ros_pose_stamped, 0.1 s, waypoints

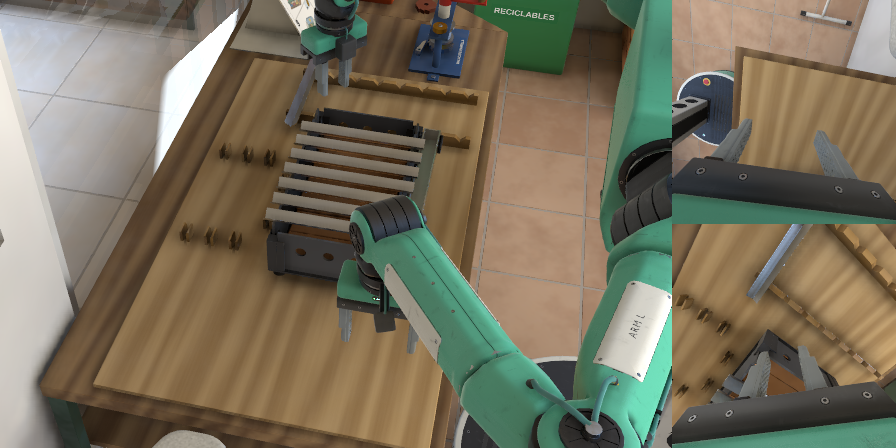R 630 -151 149, 0 0 -100, -60 -80 0, 36. L 402 373 142, -1 0 -100, 100 8 -1, 80. Base. Camera 252 1129 1121, 19 -68 -71, -96 -29 2
right_pose: {position: {x: 0.6296, y: -0.1515, z: 0.1495}, orientation: {x: 0.949, y: -0.314, z: 0.000, w: 0.001}}
right_gripper: {position: 0.0362}
left_pose: {position: {x: 0.4022, y: 0.3734, z: 0.1420}, orientation: {x: -0.678, y: -0.735, z: 0.002, w: 0.002}}
left_gripper: {position: 0.0797}
base: {forward: 0.0000, left: 0.0000, turn_left: 0.000}

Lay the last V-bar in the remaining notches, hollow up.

right_pose: {position: {x: 0.6530, y: -0.1792, z: 0.1333}, orientation: {x: 0.911, y: -0.413, z: 0.003, w: 0.000}}
left_pose: {position: {x: 0.4022, y: 0.3734, z: 0.1418}, orientation: {x: -0.679, y: -0.734, z: 0.002, w: 0.001}}
base: {forward: 0.0004, left: 0.0006, turn_left: -0.001}
